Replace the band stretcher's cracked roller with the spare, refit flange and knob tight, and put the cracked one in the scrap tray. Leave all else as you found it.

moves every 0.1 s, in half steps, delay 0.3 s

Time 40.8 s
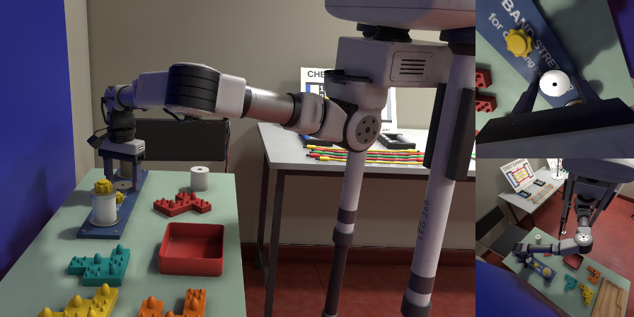C519 R432615518500600500406500534070e483536447

R498438518500472500500
R499438534500470500500
R499448553500468500500
R497466567500468500500
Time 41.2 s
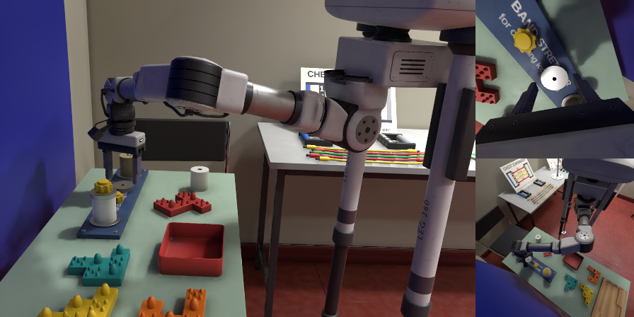C519 R432609519500600500404500528070e484532447

R498486575500470500500
R498506575500470500500
R497528557500476500500
R499550526
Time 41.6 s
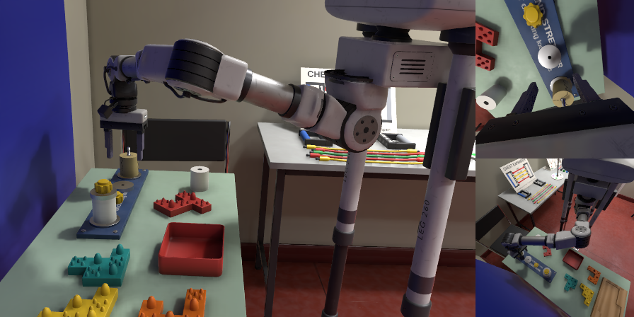C519 R432598530500600500400500505070e482526456

R499552504
R500532500
R500512500
hold
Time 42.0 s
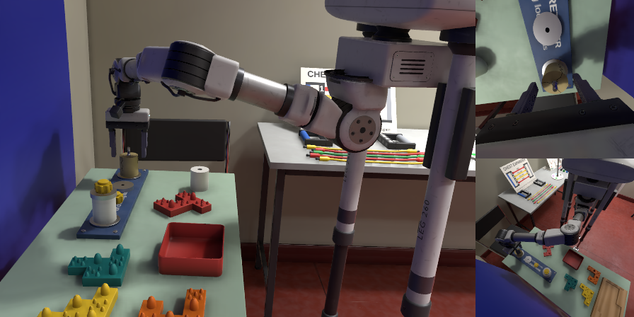C519 R431603541500600499401500489070e479529467

hold
R500500500500500500460
R500500500500500500460
R500500500500500500460
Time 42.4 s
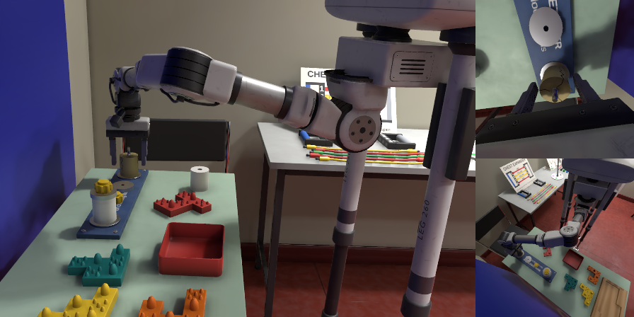C519 R431607541500600500401500489070e478531467

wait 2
R500500500500500500460
R500500500500500500490
R500500500500500500490
R500500500500500500490
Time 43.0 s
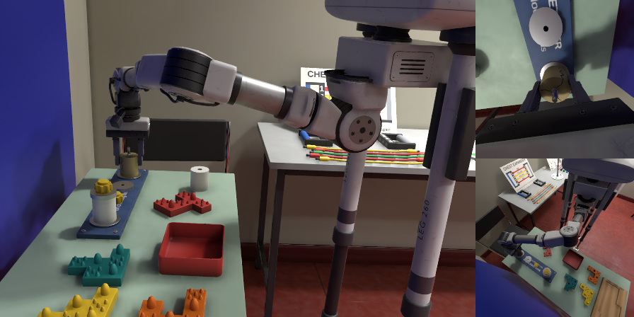C519 R431607541500600500401500489050e478531466

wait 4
R500480500
R500460500
R500442500
R500432500
R500422500
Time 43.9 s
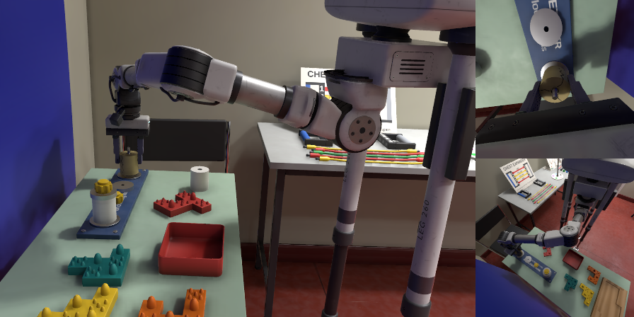C519 R431605541500600500401500489049e479531466

R503422494
R520438465e519474461
R537462432e520496423
R547482413e530500403
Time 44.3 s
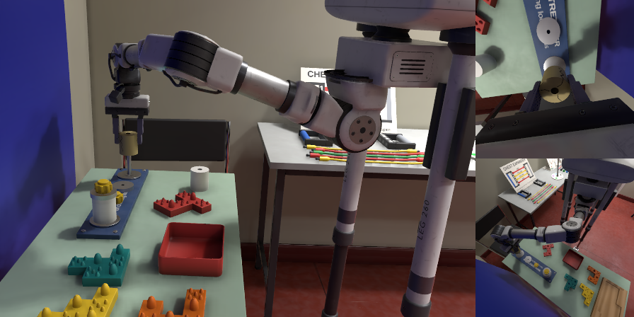C519 R431589541500600500401500489049e481524466

R548494409e540492404
R552500408e542506404
R552502406e543520401
R552502404e552516406
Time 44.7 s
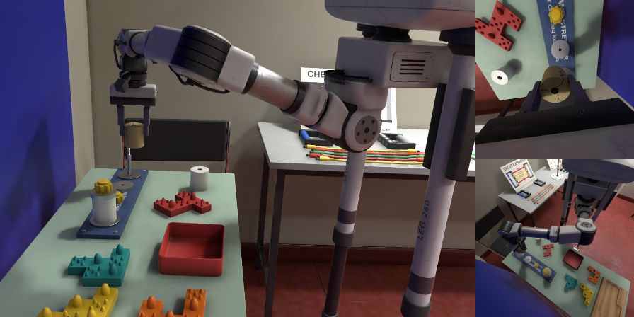C519 R439582526499600500401499489049e486521452

R552500406
R552500408
R552500406
R552502406
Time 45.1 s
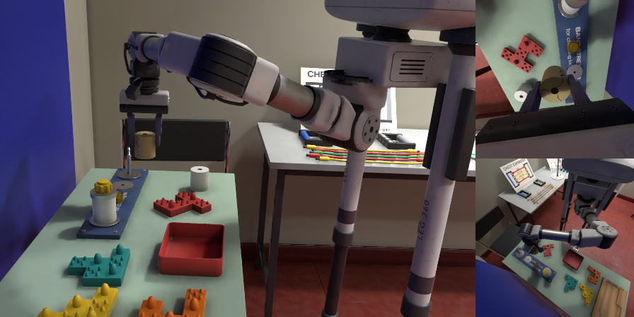C519 R450582506499600500401499489049e496523432

R552502406e583512428
R552500406
R552500406
R552500406
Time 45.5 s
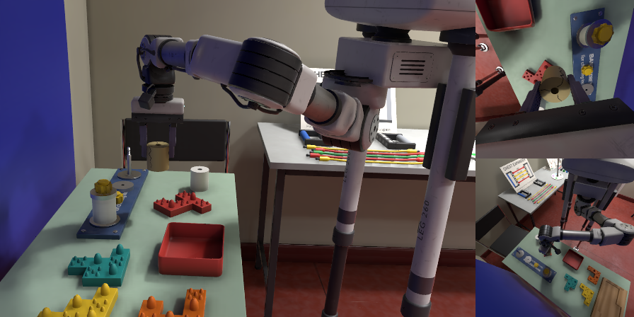C519 R462582486499600500401499489049e512522415

R550502407
R550508409e598526461
R549520413
R542542424
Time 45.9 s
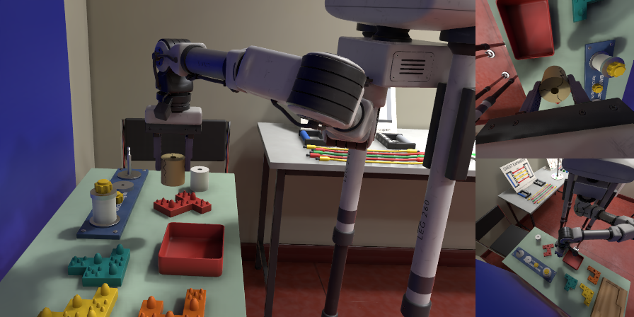C519 R473582466500600500401500489049e533525402

R532560439e565524485
R520558465e537514493
R508546485
R501526496
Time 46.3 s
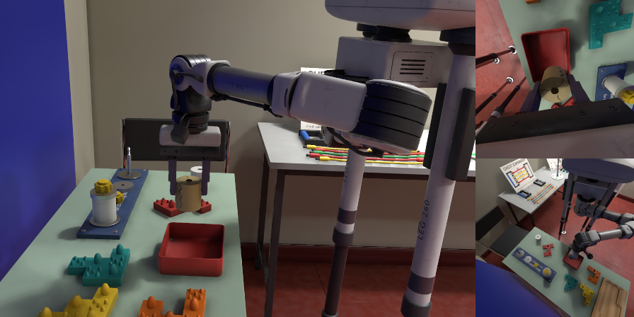C519 R483589448500600500401500489049e553532394

hold
hold
hold
R502526500
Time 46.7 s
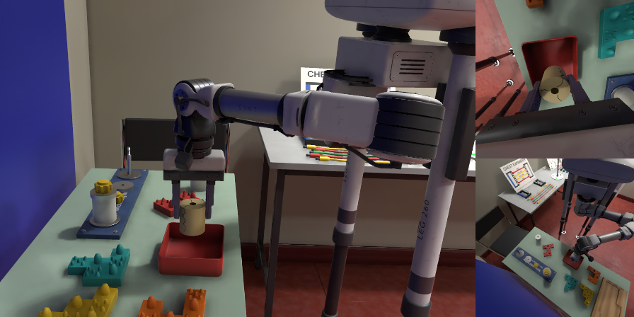C519 R485597445500600500401500489049e558535393

R502552500
R500558500
R500550500
R500536500
R500520500
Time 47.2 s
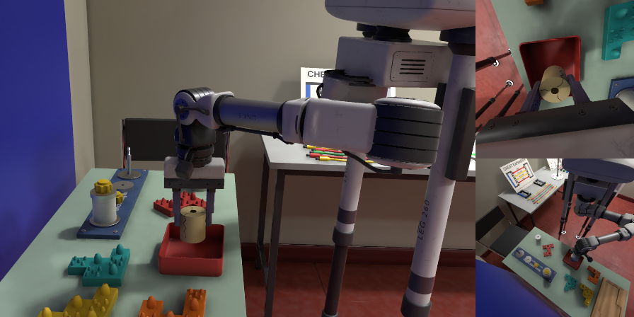C519 R485603445500600500401500489049e558537393

hold
R500504500
hold
hold
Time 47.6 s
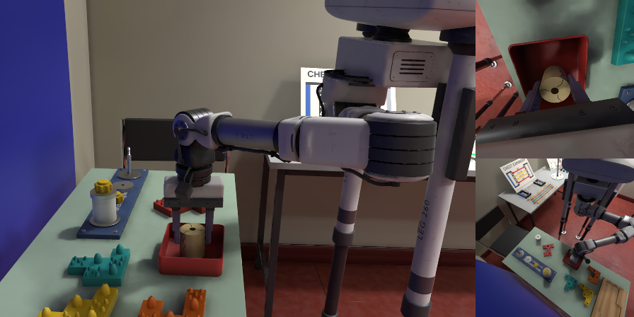C519 R485611445500600500401500489049e557541392

R500504500500500500521
hold
hold
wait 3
R500486500
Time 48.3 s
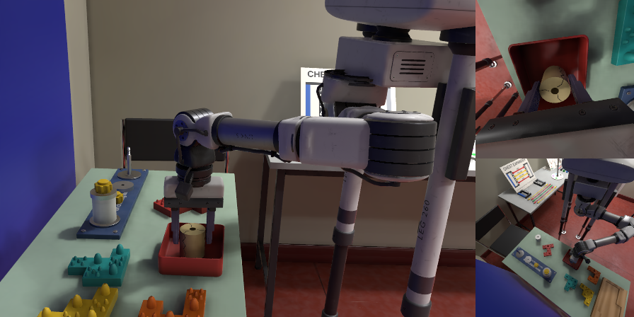C519 R485611445500600500401500489061e557541392

R500460500
R499448520500502500500
R498454559500506500500
R496472591500512500500
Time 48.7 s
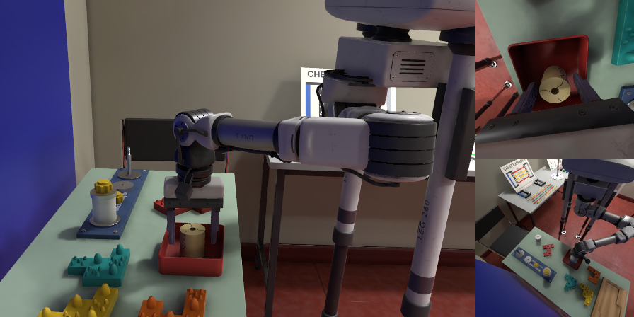C519 R485610445500600500401500489070e557540392

R496488605500514500500e410490520
R495498612502516500500
R495500612502518500500
R497500611500520500500
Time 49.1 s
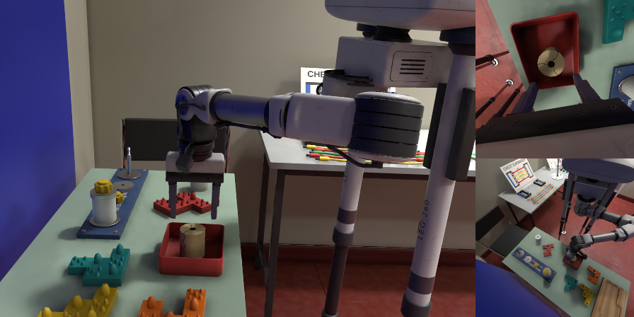C519 R484601456500600499400500494070e550534394

R496500609500522500500
R494500610502522500500
R494500610502520500500e398504570
R495500612500520500500
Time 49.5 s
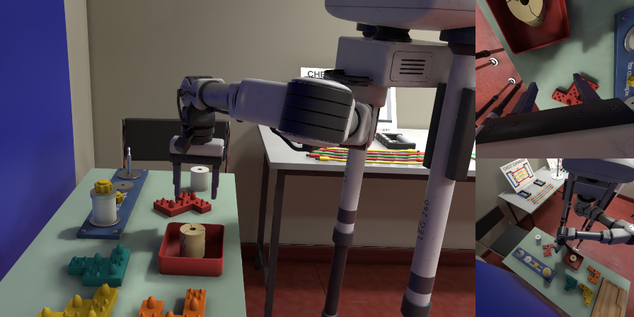C519 R483601480500600499400500507070e527532402

R497500611500520500500
R496500609502520500500
R496500607502518500500
R496500593500514500500
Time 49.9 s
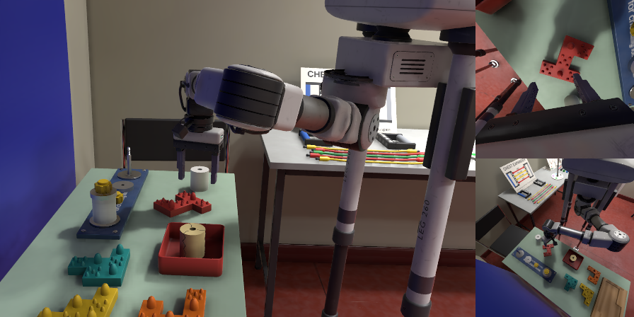C519 R482601504500600499403500523070e504531418

R497500569500512500500
R497500541502510500500
R498500518
hold
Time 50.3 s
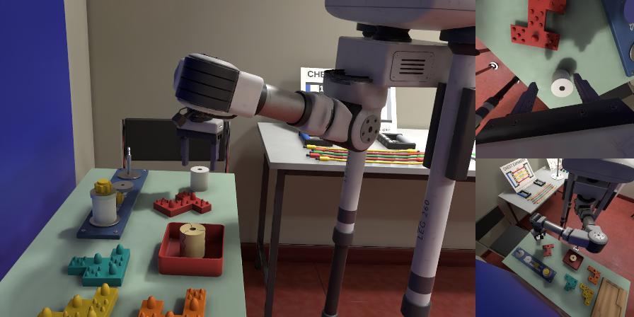C519 R481601527500600499406501535070e489531438

hold
hold
R502522498
R504542497e494524499
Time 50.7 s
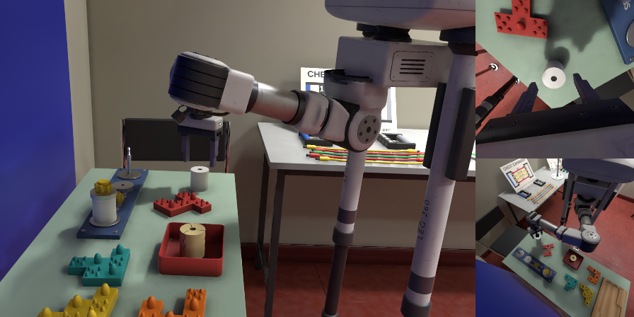C519 R481601533501600500408501539070e486531443

R502548498e492528501
R500542500e494520501
R500528500e496512503
R500512500e498508500
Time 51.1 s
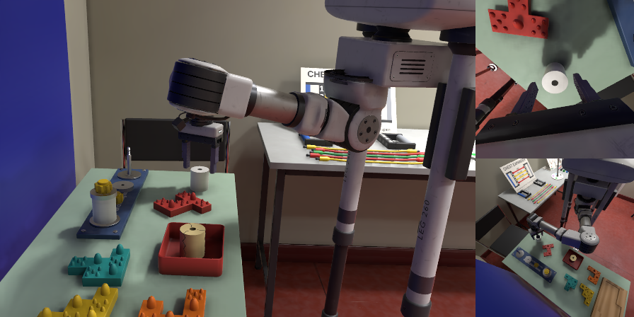C519 R481607532501600500408501539070e485533443

R500504500
hold
hold
R500500500500500502460
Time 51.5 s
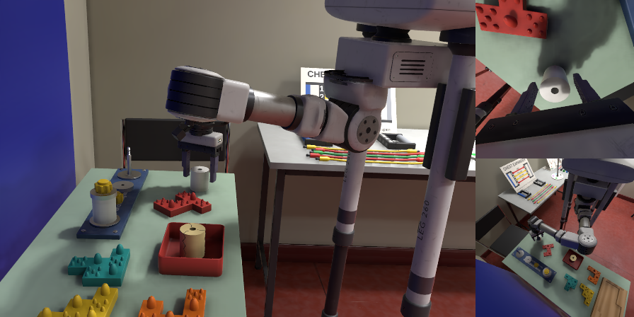C519 R481612532501600500408500539070e484537444

R500500500500500502460
R500500500500500500460
hold
hold
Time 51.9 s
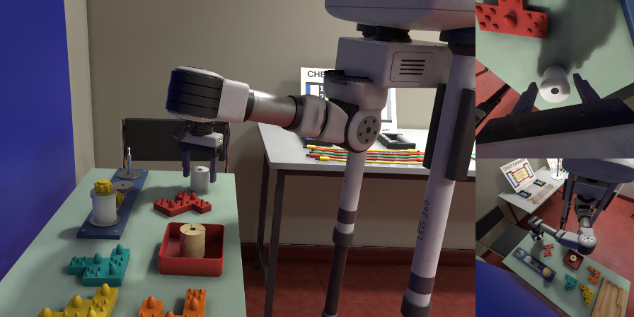C519 R481612532500600500408500539070e484537444

R500500500500500500460
R500500500500500500490
R500500500500500500490
R500500500500500500490
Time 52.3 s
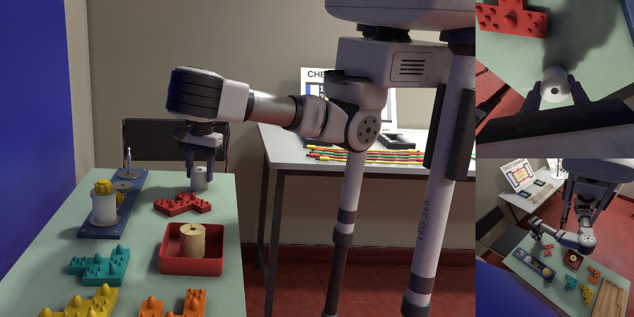C519 R481612532500600500408500539049e484537444

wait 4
R500460500
R498422500
R488402502500492500500
R472404504500486500500
R447418509500480500500
R423436514500478500500
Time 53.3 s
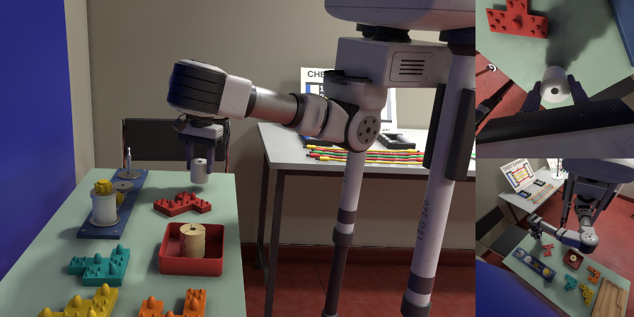C519 R481604532500600500408500539049e486533443

R408460518500476500500e486494534
R400478519500472500500e481504541
R396492520500472500500e478508547
R394498520498472502500
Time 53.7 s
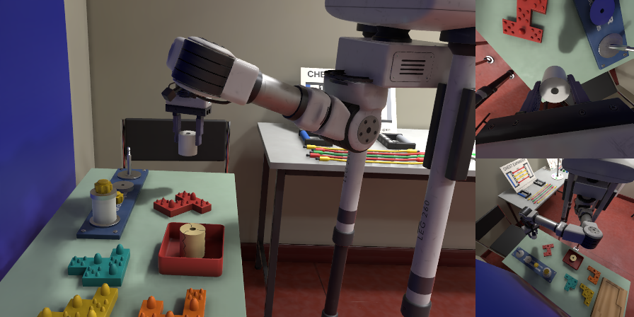C519 R470586534500600500404500526049e487525445

R396502520498474502500
R403506517500476502500
R427514512500478502500
R453520508500482502500
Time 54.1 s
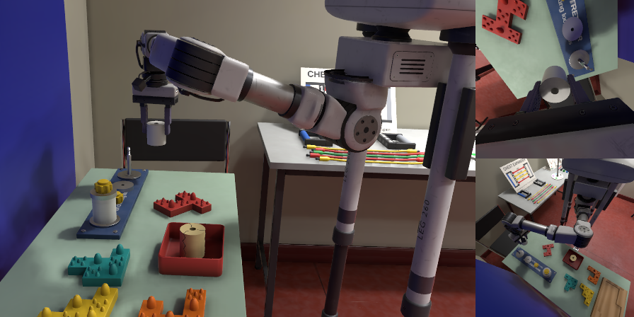C519 R448583538501600500400501506049e483526455

R478516505
R494506501
hold
hold
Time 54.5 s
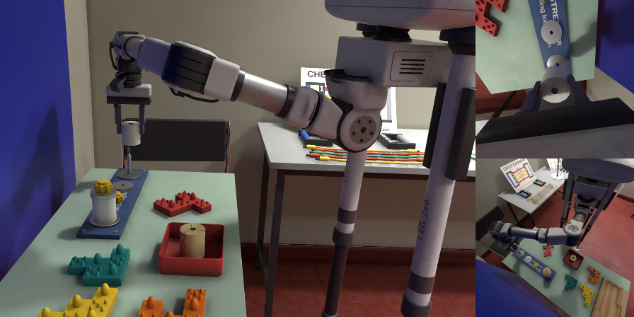C519 R432585541501600500401501490049e479529465

R500502500
R500508500
R500522500
R500532500
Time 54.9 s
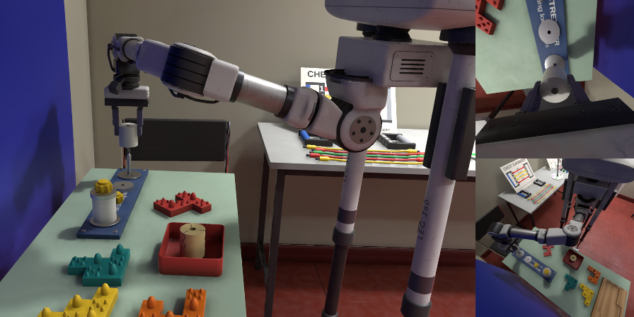C519 R431586541500600500401500489049e479529465

R500530500
R500522500
R500514500
R500510500
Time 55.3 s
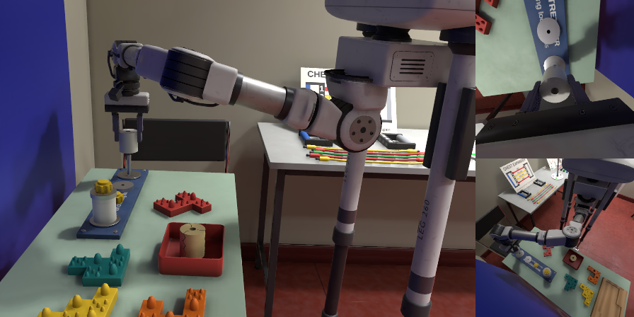C519 R431591541500600500401500489049e479531465

hold
hold
hold
R500526500
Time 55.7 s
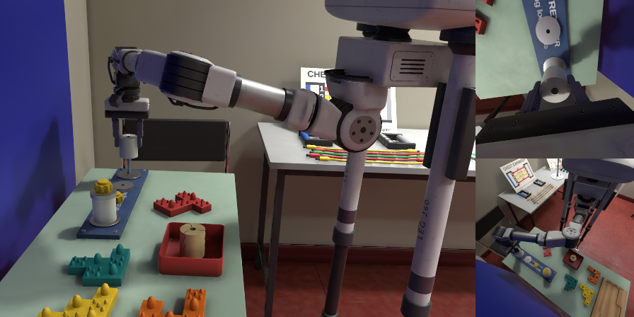C519 R431594541500600500401500489049e478533464

R500552500
R500560500
R500550500
R502532500
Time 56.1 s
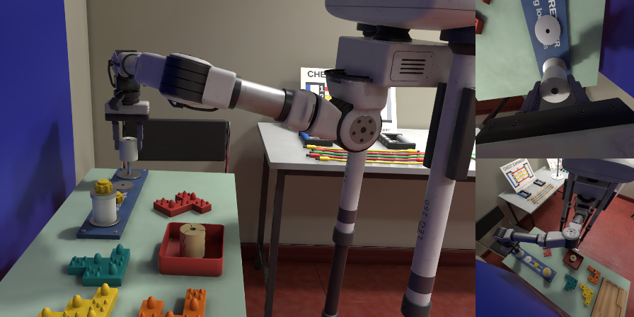C519 R431598541500600500401500489049e478534464

R500514500
hold
R500500500
hold
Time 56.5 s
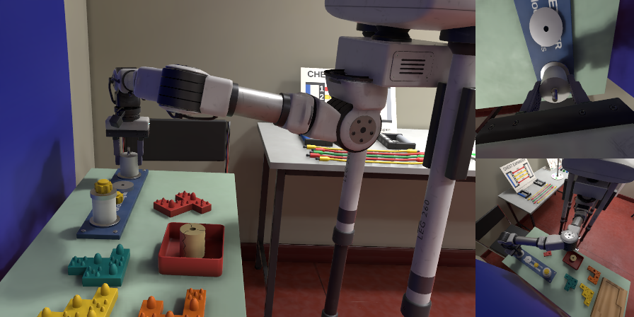C519 R431607541500600500401500489049e477539464

hold
R500502500500500500521
hold
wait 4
R500484500
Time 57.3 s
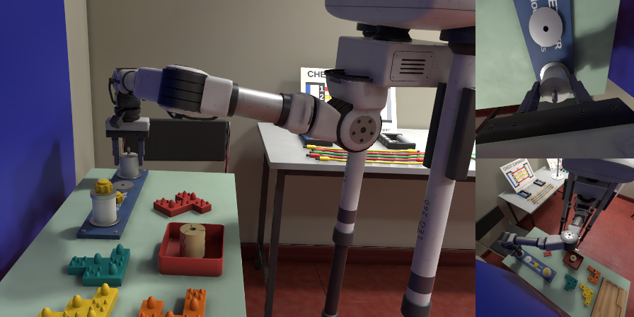C519 R431608541500600500401500489062e477539464

R500458500
R502454482500506500500
R503476449500518500500
R502498427500528500500
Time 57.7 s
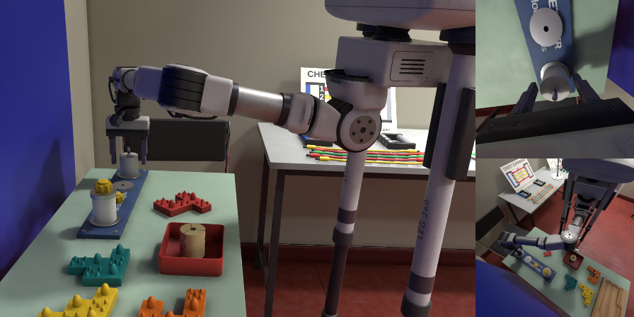C519 R431605541500600500401500489070e477539464

R502506421500532500500e519506433
R503516429500530500500e518516439
R502532441500530500500
R503538461500530500500
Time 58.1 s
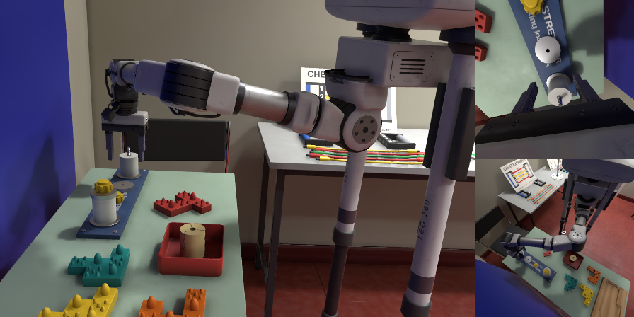C519 R432601530500600500400500504070e480535456

R502534482498530500500
R501522494498524500500
R500510500500512500500
hold
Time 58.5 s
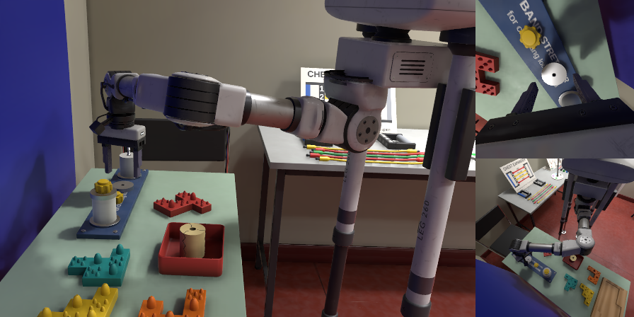C519 R432607519500600500404500527070e483539445

hold
R500522500
R500540500500500500460
R500532500500500500460
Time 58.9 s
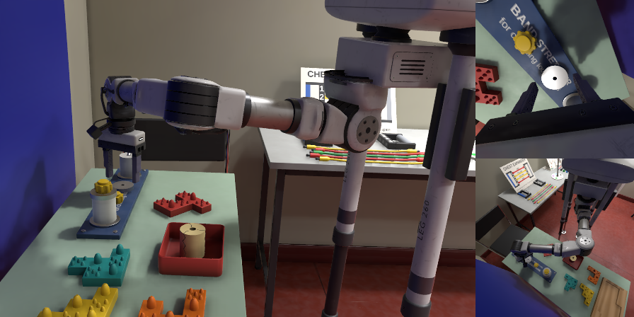C519 R432609518500600500406500535070e483541444

R500510500500500500460
hold
R500498500500500500460
R500500500500500500490
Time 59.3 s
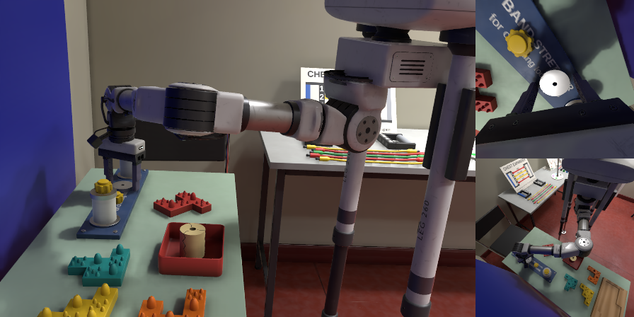C519 R432615518500600500406500535063e482544445

R500500500500500500490
R500500500500500500490
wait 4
R500484500
R500466500
R501436504
R500414514
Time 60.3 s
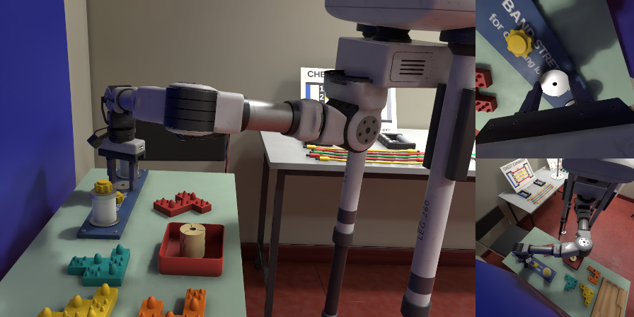C519 R432615518500600500406500535051e482544445

R499406534
R497416557
R496444579
R496472589
